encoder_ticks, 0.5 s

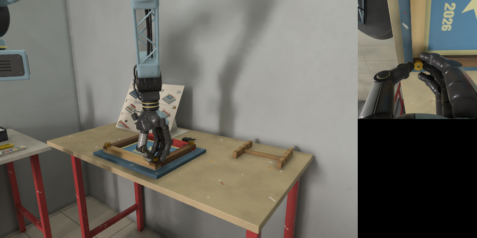R joints 50 67 39 124 81 -35 -130, 532 -121 68, 2 1 -100, 95 30 2, 19, tips 0 -20 176, 30 14 176, 0 23 178, -30 13 176. Torso joints 777. Camera 169 -948 433, 48 84 -25, 86 -50 -2
2621,2807,2489,3461,2969,1654,568,19,0,-20,176,30,14,176,0,23,178,-30,13,176,777

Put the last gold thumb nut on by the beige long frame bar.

2659,2845,2540,3465,2935,1581,1123,5,0,-17,175,30,16,177,0,14,176,-30,15,177,778
